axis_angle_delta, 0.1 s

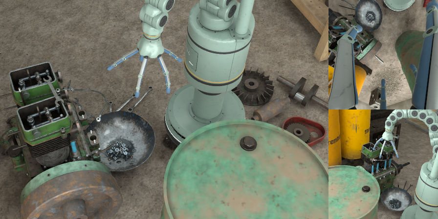R 436 235 943, 8 2 -100, 12 99 3, 182, tips 0 -100 191, 138 -45 165, 59 81 192, -59 81 192, -138 -45 165. Camera 847 1316 2221, -25 -56 -79, -93 37 3

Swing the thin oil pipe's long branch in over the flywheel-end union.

position: 0.4 -3.9 -3.5; rotation: -0.12 -0.55 -0.83 2.8; thumb: 0.0 0.0 0.0; middle: 0.0 0.0 0.0; ring: 0.0 0.0 0.0; little: 0.0 0.0 0.0
